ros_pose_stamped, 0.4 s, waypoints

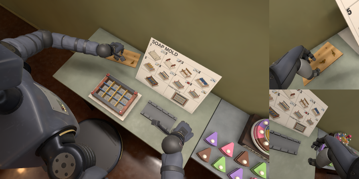R 440 -372 198, -1 0 -100, 100 -1 -1, 36, tips 15 21 125, 24 72 126, 6 72 126, -10 40 66, -21 39 59. L 551 195 86, 5 2 -100, -94 -33 -5, 19, tips 15 -21 124, 16 -66 125, 6 -43 72, -10 -41 65, -21 -39 58. Base. Camera 200 -334 1054, 25 28 -93, 75 -66 1
right_pose: {position: {x: 0.4403, y: -0.3718, z: 0.1985}, orientation: {x: -0.709, y: -0.705, z: 0.002, w: 0.003}}
right_gripper: {position: 0.0358}
right_thumb: {thumb_x: 0.0148, thumb_y: 0.0214, thumb_z: 0.1248}
right_index: {index_x: 0.0243, index_y: 0.0723, index_z: 0.1255}
right_middle: {middle_x: 0.0063, middle_y: 0.0722, middle_z: 0.1258}
right_ring: {ring_x: -0.0099, ring_y: 0.0402, ring_z: 0.0658}
right_little: {little_x: -0.0210, little_y: 0.0387, little_z: 0.0594}
left_pose: {position: {x: 0.5507, y: 0.1952, z: 0.0860}, orientation: {x: -0.816, y: 0.577, z: -0.014, w: 0.023}}
left_gripper: {position: 0.0190}
left_thumb: {thumb_x: 0.0152, thumb_y: -0.0208, thumb_z: 0.1239}
left_index: {index_x: 0.0156, index_y: -0.0664, index_z: 0.1245}
left_middle: {middle_x: 0.0061, middle_y: -0.0431, middle_z: 0.0724}
left_ring: {ring_x: -0.0097, ring_y: -0.0405, ring_z: 0.0646}
left_little: {little_x: -0.0212, little_y: -0.0392, little_z: 0.0583}
base: {forward: 0.0000, left: 0.0000, turn_left: 0.000}

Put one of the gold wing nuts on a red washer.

right_pose: {position: {x: 0.4400, y: -0.3717, z: 0.1983}, orientation: {x: -0.711, y: -0.703, z: 0.001, w: 0.002}}
right_gripper: {position: 0.0352}
right_thumb: {thumb_x: 0.0150, thumb_y: 0.0215, thumb_z: 0.1248}
right_middle: {middle_x: 0.0063, middle_y: 0.0723, middle_z: 0.1258}
right_ring: {ring_x: -0.0100, ring_y: 0.0403, ring_z: 0.0658}
right_little: {little_x: -0.0214, little_y: 0.0390, little_z: 0.0587}
left_pose: {position: {x: 0.5687, y: 0.2022, z: 0.0555}, orientation: {x: -0.817, y: 0.576, z: -0.018, w: 0.026}}
left_gripper: {position: 0.0189}
left_thumb: {thumb_x: 0.0152, thumb_y: -0.0228, thumb_z: 0.1249}
left_index: {index_x: 0.0156, index_y: -0.0703, index_z: 0.1256}
left_middle: {middle_x: 0.0058, middle_y: -0.0433, middle_z: 0.0751}
left_ring: {ring_x: -0.0098, ring_y: -0.0397, ring_z: 0.0653}
left_little: {little_x: -0.0217, little_y: -0.0394, little_z: 0.0598}
base: {forward: 0.0005, left: 0.0000, turn_left: 0.000}
